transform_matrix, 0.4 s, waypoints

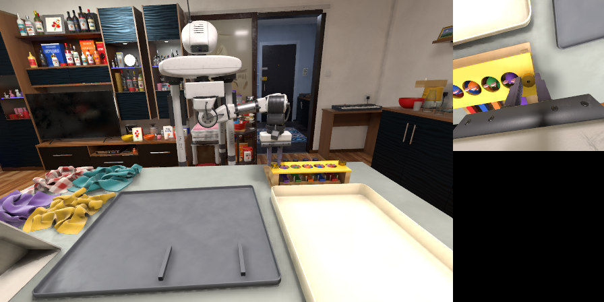R 639 198 99, 0 0 -100, -24 -97 0, 26. Base. Camera 1324 -145 411, -92 21 -33, 23 97 -4
matrix: 0.971 -0.237 -0.002 0.639 -0.237 -0.971 -0.002 0.198 -0.001 0.003 -1.000 0.099; gripper: 0.026
base: 0.000 0.000 0.000

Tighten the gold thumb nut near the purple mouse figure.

matrix: 0.417 -0.909 -0.001 0.639 -0.909 -0.417 0.002 0.198 -0.002 0.000 -1.000 0.099; gripper: 0.000
